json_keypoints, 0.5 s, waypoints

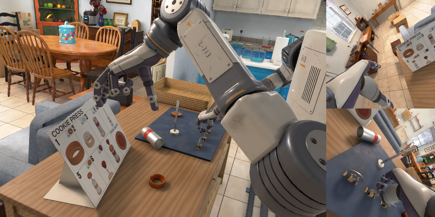R 329 -462 70, -8 -24 -97, 95 -32 0, 0, tips 17 47 119, 23 59 124, 6 58 123, -10 40 64, -21 39 58. L 591 209 450, 0 0 -100, -100 0 0, 96, tips 15 12 123, 23 -106 124, 6 -106 125, -10 -40 67, -22 -39 60. Base. Camera 483 718 656, 5 -92 -38, -99 -9 8
{"right": {"points": [338.1, -433.2, 185.8, 319.4, -458.9, 69.7, 338.4, -465.3, 69.7], "thumb": [16.5, 47.3, 118.9], "index": [22.8, 58.9, 124.2], "middle": [6.2, 58.3, 123.1], "ring": [-9.9, 40.1, 64.4], "little": [-21.3, 39.2, 58.5]}, "left": {"points": [590.8, 209.4, 569.5, 532.7, 209.2, 449.6, 648.7, 209.4, 449.5], "thumb": [15.2, 12.3, 123.0], "index": [23.2, -105.5, 124.3], "middle": [5.9, -106.2, 125.3], "ring": [-10.3, -39.9, 66.6], "little": [-21.6, -38.7, 59.5]}, "base": [0.0, 0.0, 0.000]}

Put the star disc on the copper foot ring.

{"right": {"points": [336.3, -434.0, 181.6, 303.3, -454.9, 65.5, 349.9, -470.6, 65.4], "thumb": [13.8, 16.9, 126.1], "index": [23.3, 62.2, 126.0], "middle": [6.2, 62.0, 125.4], "ring": [-9.7, 40.1, 66.5], "little": [-21.0, 39.1, 59.1]}, "left": {"points": [590.8, 208.6, 569.6, 532.6, 208.5, 449.7, 648.6, 208.6, 449.5], "thumb": [15.1, 12.0, 123.1], "index": [23.1, -105.7, 124.2], "middle": [6.0, -106.2, 125.3], "ring": [-10.5, -39.9, 67.0], "little": [-20.8, -38.6, 59.3]}}
